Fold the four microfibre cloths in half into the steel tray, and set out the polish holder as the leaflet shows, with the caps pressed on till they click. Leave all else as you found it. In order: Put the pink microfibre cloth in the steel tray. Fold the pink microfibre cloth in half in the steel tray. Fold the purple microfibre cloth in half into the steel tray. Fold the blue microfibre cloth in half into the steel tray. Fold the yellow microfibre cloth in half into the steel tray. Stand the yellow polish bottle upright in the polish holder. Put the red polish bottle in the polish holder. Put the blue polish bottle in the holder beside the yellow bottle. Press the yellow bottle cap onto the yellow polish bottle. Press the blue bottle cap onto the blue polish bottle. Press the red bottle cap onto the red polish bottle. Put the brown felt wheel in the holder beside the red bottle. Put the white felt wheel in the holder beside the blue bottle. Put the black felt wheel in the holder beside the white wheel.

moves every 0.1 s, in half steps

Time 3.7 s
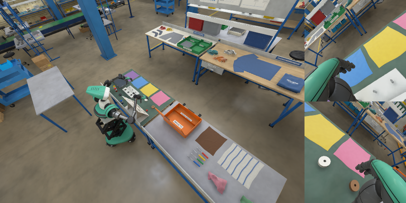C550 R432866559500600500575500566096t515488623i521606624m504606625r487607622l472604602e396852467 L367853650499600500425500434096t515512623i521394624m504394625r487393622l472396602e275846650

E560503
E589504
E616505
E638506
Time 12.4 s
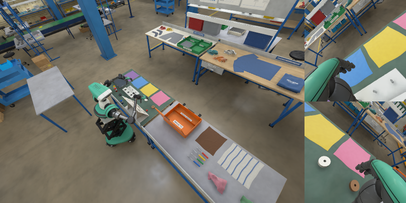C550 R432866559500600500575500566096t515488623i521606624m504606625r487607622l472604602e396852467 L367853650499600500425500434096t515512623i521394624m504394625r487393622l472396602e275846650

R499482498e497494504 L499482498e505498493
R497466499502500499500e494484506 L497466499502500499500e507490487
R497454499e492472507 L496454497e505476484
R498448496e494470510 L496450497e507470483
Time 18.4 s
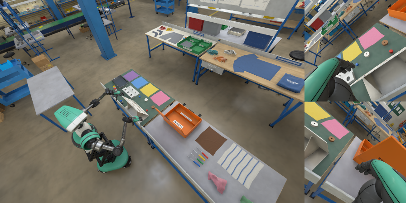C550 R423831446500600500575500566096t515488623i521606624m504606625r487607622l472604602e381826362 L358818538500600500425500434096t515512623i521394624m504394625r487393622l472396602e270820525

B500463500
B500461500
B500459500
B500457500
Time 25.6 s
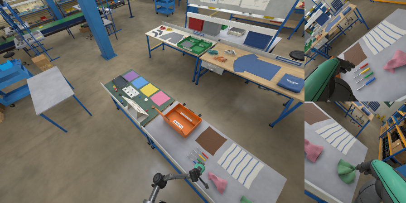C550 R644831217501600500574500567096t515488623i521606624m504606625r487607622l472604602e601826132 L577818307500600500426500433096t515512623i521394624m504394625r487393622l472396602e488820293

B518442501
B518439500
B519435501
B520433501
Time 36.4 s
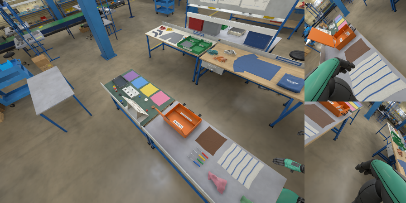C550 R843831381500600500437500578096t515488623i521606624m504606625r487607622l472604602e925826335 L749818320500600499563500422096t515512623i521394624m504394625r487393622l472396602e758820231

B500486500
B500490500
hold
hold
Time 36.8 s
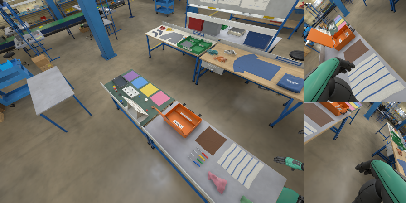C550 R845831383500600500437500578096t515488623i521606624m504606625r487607622l472604602e929826338 L751818322500600499563500422096t515512623i521394624m504394625r487393622l472396602e761820234

hold
hold
hold
hold
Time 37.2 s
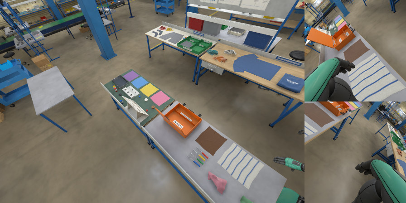C550 R845831382500600500437500578096t515488623i521606624m504606625r487607622l472604602e929826337 L751818321500600500563500422096t515512623i521394624m504394625r487393622l472396602e761820234

hold
B500498503
B500494508
B501488513
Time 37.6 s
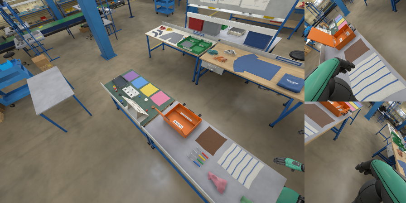C550 R843831383500600500436500577096t515488623i521606624m504606625r487607622l472604602e928826339 L750818320500600500564500423096t515512623i521394624m504394625r487393622l472396602e762820233

B501484518
B501479524
B501475529
B502471533
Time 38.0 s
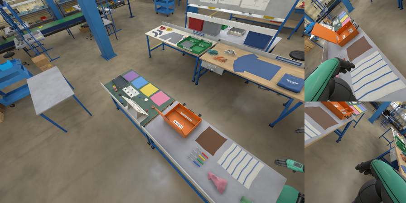C550 R839831387500600500430500572096t515488623i521606624m504606625r487607622l472604602e927826348 L751818318500600500570500428096t515512623i521394624m504394625r487393622l472396602e768820232

B503468537
B503464542
B503460547
B504456551
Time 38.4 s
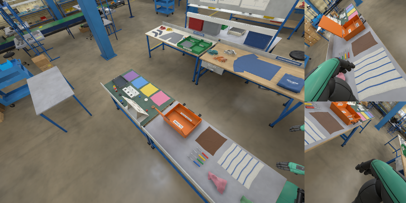C550 R830831393500600500422500562096t515488623i521606624m504606625r487607622l472604602e923826365 L752818313500600500579500438096t515512623i521394624m504394625r487393622l472396602e779820230

B504453555
B504450558
B505447561
B506444564
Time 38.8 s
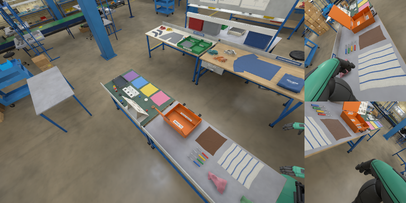C550 R817831399500600500412500547096t515488623i521606624m504606625r487607622l472604602e913826387 L754818306500600500588500453096t515512623i521394624m504394625r487393622l472396602e796820230

B506442567
B506441570
B506439572
B506437573
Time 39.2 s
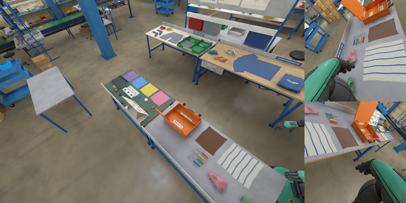C550 R800831403500600500404500528096t515488623i521606624m504606625r487607622l472604602e897826411 L759818299500600500596500472096t515512623i521394624m504394625r487393622l472396602e815820233

B507436574
B507436575
B507435575
B507435575
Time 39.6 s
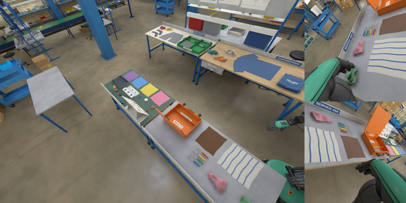C550 R782831404500600500400500505096t515488623i521606624m504606625r487607622l472604602e875826433 L764818293500600500600500495096t515512623i521394624m504394625r487393622l472396602e834820241

B507435576
B507436575
B507437574
B507438572
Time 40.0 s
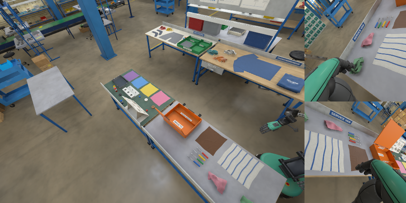C550 R764831400500600500401500483096t515488623i521606624m504606625r487607622l472604602e847826449 L772818288500600500599500517096t515512623i521394624m504394625r487393622l472396602e851820253

B506439571
B506441569
B506443567
B505445564
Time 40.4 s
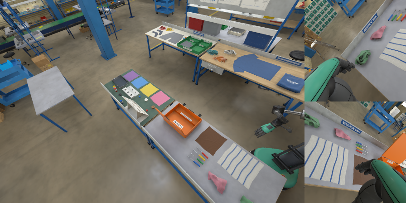C550 R748831393500600500407500463096t515488623i521606624m504606625r487607622l472604602e820826459 L779818285500600500593500537096t515512623i521394624m504394625r487393622l472396602e864820267

B504447561
B504450557
B504454554
B504457550
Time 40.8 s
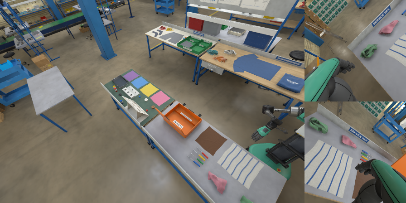C550 R737831386500600500415500448096t515488623i521606624m504606625r487607622l472604602e796826462 L785818284500600500585500552096t515512623i521394624m504394625r487393622l472396602e873820281

B503460546
B503464542
B503468537
B502472532
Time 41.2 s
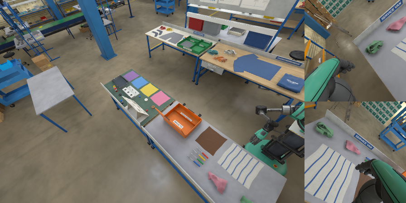C550 R729831379500600500421500438096t515488623i521606624m504606625r487607622l472604602e777826462 L789818284500600500579500562096t515512623i521394624m504394625r487393622l472396602e877820292

B501477528
B501481523
B501485517
B500489512
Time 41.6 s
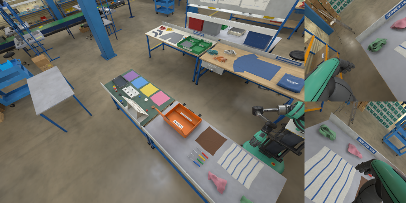C550 R726831375500600500426500433096t515488623i521606624m504606625r487607622l472604602e768826460 L792818284500600500574500567096t515512623i521394624m504394625r487393622l472396602e879820298

B500494507
hold
B500498500
B500496500
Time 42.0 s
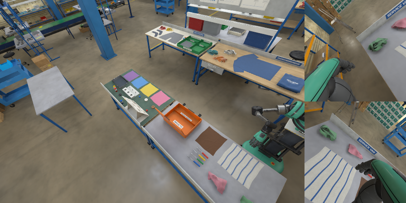C550 R726831374500600500426500433096t515488623i521606624m504606625r487607622l472604602e766826460 L792818284500600500574500567096t515512623i521394624m504394625r487393622l472396602e879820299

B500493500
B500491500
B500488500
B500485500
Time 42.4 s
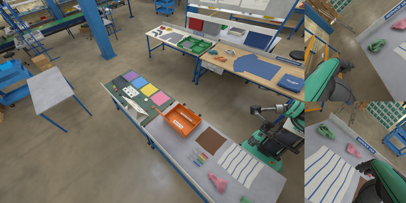C550 R723831377500600500426500433096t515488623i521606624m504606625r487607622l472604602e763826463 L789818287500600500574500567096t515512623i521394624m504394625r487393622l472396602e877820302

B500483500
B500481500
B500479500
B500476500
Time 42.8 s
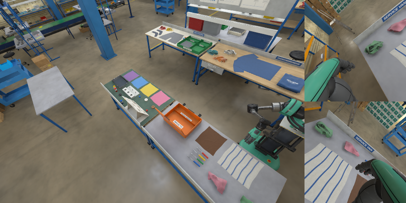C550 R717831384500600500426500433096t515488623i521606624m504606625r487607622l472604602e758826469 L783818293500600500574500567096t515512623i521394624m504394625r487393622l472396602e871820308

B500474500
B500471500
B500469499
B500467499
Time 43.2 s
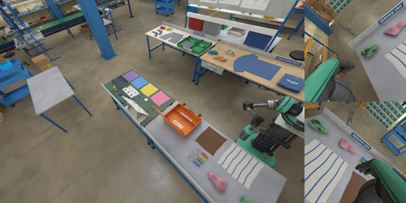C550 R708831393500600500426500433096t515488623i521606624m504606625r487607622l472604602e750826478 L775818303500600500574500567096t515512623i521394624m504394625r487393622l472396602e863820317

B500465500
B500462500
B500460500
B500459500
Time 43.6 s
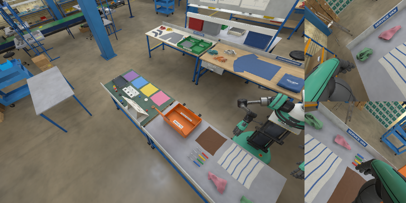C550 R697831405500600500426500433096t515488623i521606624m504606625r487607622l472604602e739826490 L763818315500600500574500567096t515512623i521394624m504394625r487393622l472396602e852820329

B500457500
B500455500
B500453500
B500451500
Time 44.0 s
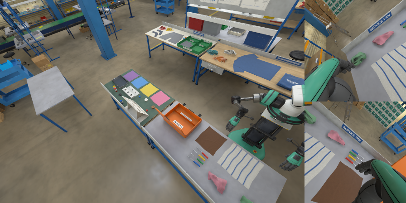C550 R684831420500600500426500433096t515488623i521606624m504606625r487607622l472604602e726826504 L750818329500600500574500567096t515512623i521394624m504394625r487393622l472396602e839820343

B500449499
B500448499
B500447500
B500445500
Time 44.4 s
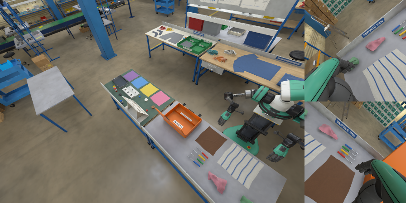C550 R668831437500600500426500433096t515488623i521606624m504606625r487607622l472604602e711826521 L735818346500600500574500567096t515512623i521394624m504394625r487393622l472396602e824820359

B500443500
B500442500
B500441500
B500440499
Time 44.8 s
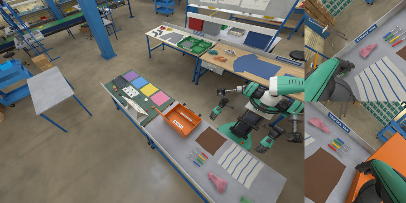C550 R651831456500600500426500433096t515488623i521606624m504606625r487607622l472604602e694826539 L717818365500600500574500567096t515512623i521394624m504394625r487393622l472396602e807820378

B500439499
B500438500
B500438500
B500437500
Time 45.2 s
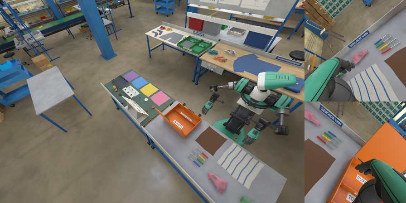C550 R633831475500600500426500433096t515488623i521606624m504606625r487607622l472604602e676826559 L699818385500600500574500567096t515512623i521394624m504394625r487393622l472396602e789820397

B500436500
B500435500
B500435499
B500434499
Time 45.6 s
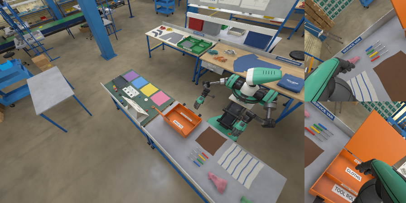C550 R614831496500600500426500433096t515488623i521606624m504606625r487607622l472604602e657826580 L680818406500600500574500567096t515512623i521394624m504394625r487393622l472396602e770820418

B500434500
B500434500
B500434500
B500434500
